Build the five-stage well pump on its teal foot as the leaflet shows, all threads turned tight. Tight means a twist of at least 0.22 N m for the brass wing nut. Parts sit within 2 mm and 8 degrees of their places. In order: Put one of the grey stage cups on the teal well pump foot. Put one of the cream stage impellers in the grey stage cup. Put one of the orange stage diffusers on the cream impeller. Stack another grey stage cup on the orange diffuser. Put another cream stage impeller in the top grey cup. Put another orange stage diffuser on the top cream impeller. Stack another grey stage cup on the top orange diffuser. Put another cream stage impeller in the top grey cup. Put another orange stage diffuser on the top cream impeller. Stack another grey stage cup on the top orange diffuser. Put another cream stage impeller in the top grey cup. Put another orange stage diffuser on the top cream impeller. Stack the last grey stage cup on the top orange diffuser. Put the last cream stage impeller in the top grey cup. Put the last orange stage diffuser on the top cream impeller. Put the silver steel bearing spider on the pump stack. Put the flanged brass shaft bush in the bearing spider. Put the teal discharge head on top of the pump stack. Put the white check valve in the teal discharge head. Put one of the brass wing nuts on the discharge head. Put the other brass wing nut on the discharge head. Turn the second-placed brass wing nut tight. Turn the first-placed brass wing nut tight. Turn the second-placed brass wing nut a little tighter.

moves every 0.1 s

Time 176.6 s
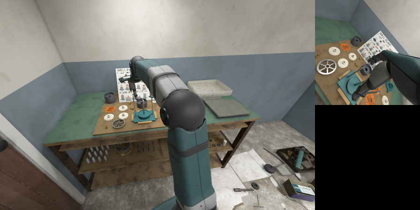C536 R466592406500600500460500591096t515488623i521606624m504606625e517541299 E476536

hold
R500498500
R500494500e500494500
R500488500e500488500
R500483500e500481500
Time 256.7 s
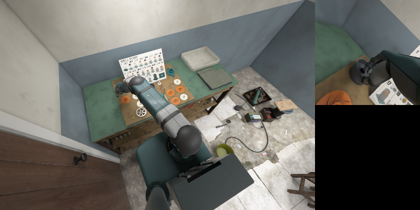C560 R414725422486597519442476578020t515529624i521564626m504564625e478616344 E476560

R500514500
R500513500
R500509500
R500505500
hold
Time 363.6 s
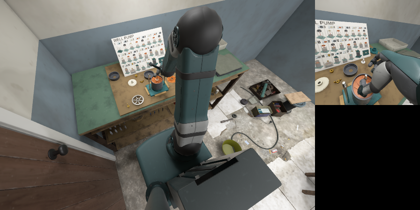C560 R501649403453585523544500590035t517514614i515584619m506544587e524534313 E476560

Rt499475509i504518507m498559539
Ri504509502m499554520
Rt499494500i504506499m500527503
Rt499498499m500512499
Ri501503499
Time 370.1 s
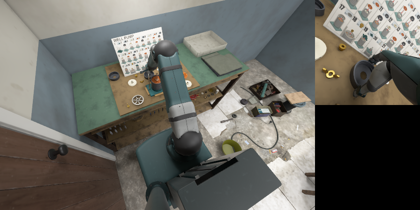C560 R483689436500600500474500597089t515494624i521600625m504597625e510573350 E476560

Rt500510501i500495501
Rt500514502i500493501m500499500
Ri499493501m500496500
Ri499491501m500495500
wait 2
R500492500i500493501
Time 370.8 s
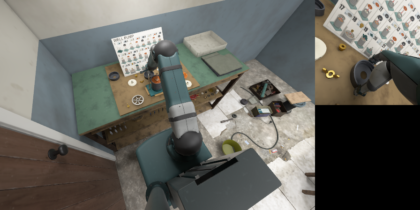C560 R483689436500600500474500597086t515497625i521598625m504598625e510573350 E476560

R500483500
R501470499
R501461497
R503454494
R505453490
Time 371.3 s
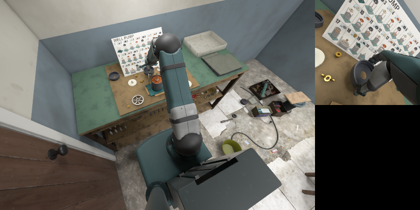C560 R483673435500600500474500597086t515497625i522598625m504598625e511562344 E476560

R508453485499501500500
R510454480
R513456474500501500500
R516459469500501500500
R519464465499502500500
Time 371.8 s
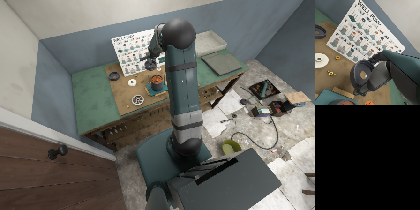C560 R489650424500600501476499597086t515497625i522598625m504598625e517544328 E476560

R520469462499502500500
R520475460499502500500
R520481461499502500500
R516488470499502500500
R510494482
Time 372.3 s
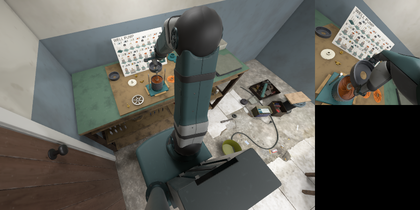C560 R499638405500600500480500598086t515497625i522598625m504598625e522532309 E476560

R505498491
R503499496
R502499498500500500500
R501500499
hold
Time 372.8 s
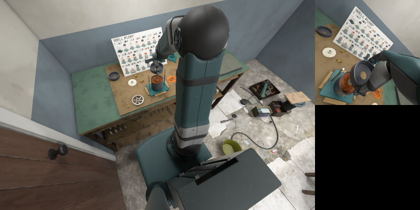C560 R500637402500600500480500598086t515497625i522598625m504598625e523531306 E476560

hold
hold
R501505499
R501510499
R500514499
R500516499
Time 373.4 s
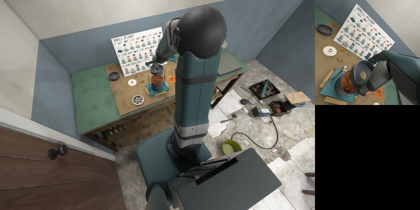C560 R500642402500600500480500598086t515497625i522598625m504598625e523532308 E476560

R500522499
R500528500
R500532500
R500532500
R501525499
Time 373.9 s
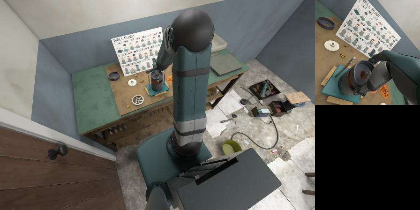C560 R500656402500600500480500598086t515497625i522598625m504598625e521536317 E476560

R501517500
R500511500
R500507500
R500504500
R501501501
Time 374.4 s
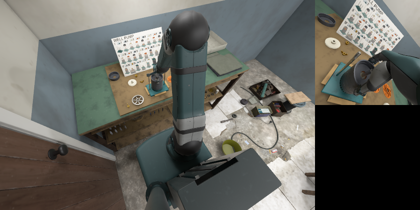C560 R500661402500600500480500598086t515497625i522598625m504598625e520539321 E476560

R501500501
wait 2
Rt500508501i500494501m500497500
Rt500503500i500498500m500499500
Rt500499500i500501500m500501500
Rt500497500i500503500m500503500
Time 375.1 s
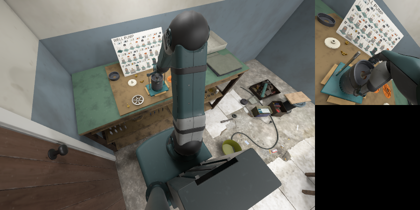C560 R501661402500600500480500598088t515496624i522599625m504599625e520539321 E476560

Rt500495500i500504500m500505500
Rt500492499i500507499m500508500
Rm500506500
Rt500497499i499503499m500503500
hold
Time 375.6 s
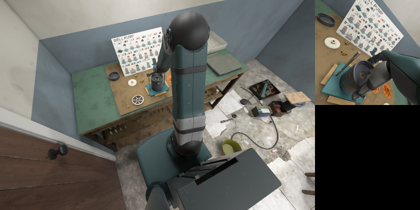C560 R501661402500600500480500598096t515488623i521606624m504607625e520539321 E476560

hold
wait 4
R500499500
R500495500
R500491500
R500486500
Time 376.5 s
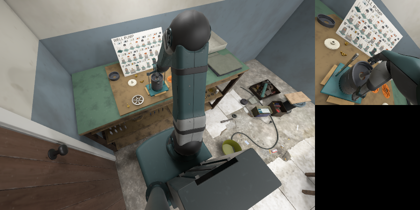C560 R501659402500600500480500598096t515488623i521606624m504606625e521538320 E476560

R500483500
R500485500
R500489500500500500500
R500494500
R500496500
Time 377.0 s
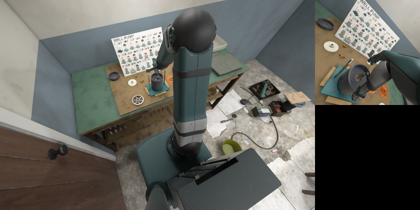C560 R501653402500600500480500598096t515488623i521606624m504606625e521536315 E476560

hold
hold
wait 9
Ri499500500m500490500
Ri497500500m500465493
Ri495500500m501445471
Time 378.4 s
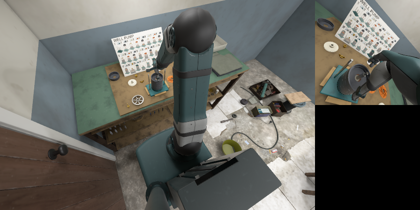C560 R501652402500600500480500598092t515488623i519607624m504584623e521535315 E476560

Rm502450457
Ri497499500m502471460
hold
hold
Rm500500495
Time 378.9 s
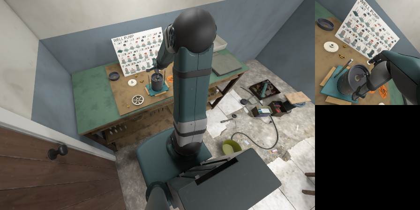C560 R501652402500600500480500598071t515488623i515604624m506543578e521535315 E476560

Rm500500496
hold
hold
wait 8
R494496499500502502500t500504501i500497501
R487492497501504505500t500516501i500487501
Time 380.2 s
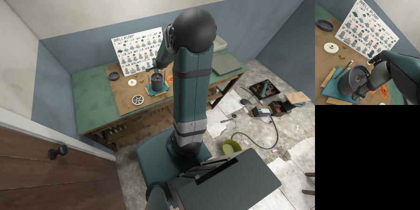C560 R499651402498600500482499598068t515490624i515602625m506543574e521535315 E476560

R475487495502506509500t500516501
R465486495502508513500t500513500i500489500
R458491499501510516500t500510500i500490500
R455500503500510517500t500511500i500490500m500500499
R454512509500509516500t500505500i500497500m500501500
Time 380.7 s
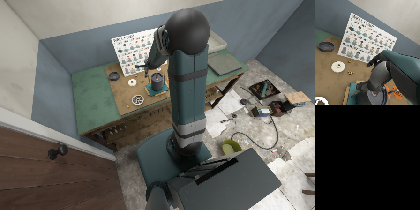C560 R479648402474596504498495600037t515511624i515583626m506543574e517535313 E476560

R455522513500508515500t500506500i500496500m501500500
R458531517500507514500t500499500i500501500m500500501
R462536519499507513500
R465538521499506511500i500501500
R466539521500505511500
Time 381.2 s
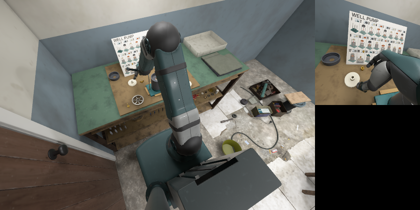C560 R458664411454589507511498599037t515511624i515583626m506544575e506548328 E476560

R469541520500505510500
R474541517499505508500
R485532511500503505500
R494522504
R500511501
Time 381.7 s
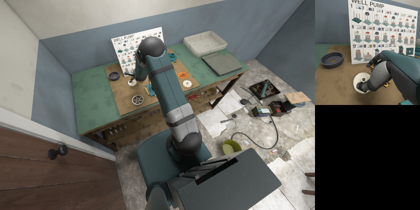C560 R449680417446584509517500599037t515511624i515583626m506544575e497564339 E476560

R500507501500500500500
R500503501
hold
hold
R501500500
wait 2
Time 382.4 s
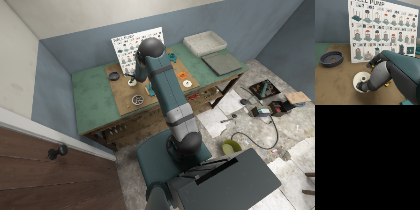C560 R449681417446584509517500599037t515511624i515583626m506544575e497565340 E476560

R500505500t500506500i500495500
R499511500t500511500i500489500
R499515500t500506500i500492500
R500514500t501510499i501491499m500500498
R500512500t500502500i500496500m500500499
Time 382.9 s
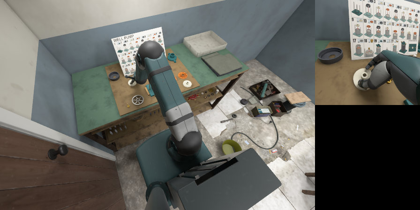C560 R449687417446584509517500599022t516521624i516572625m506544574e496569342 E476560

R500508501t500503500
R500505500t501510498i501487497m500500499
Rt500501500i499500500m500500501
hold
Rt499495501i499507501
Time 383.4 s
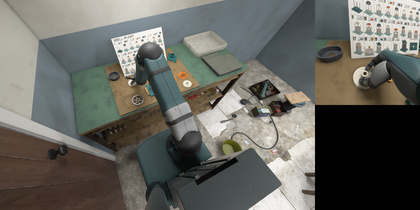C560 R449689417446584509517500599017t516524624i515570625m506543574e495571343 E476560

Rt500503500i500496500
Rt500504500
Rt500505500i500495500
Rt500504500i500495500
Rt499504500i500495500
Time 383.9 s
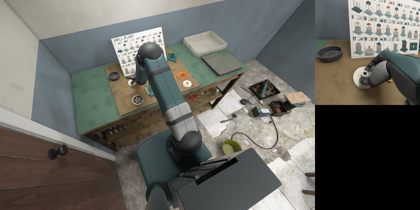C560 R449689417446584509517500599010t516529624i515564625m506543574e496571343 E476560

Ri500495500
Rt499503500i500495500
Rt499500500i500498500
Rt501504499i501495498m500500499
Rt501506498i501494497m500500497
Rt501508498i501493498
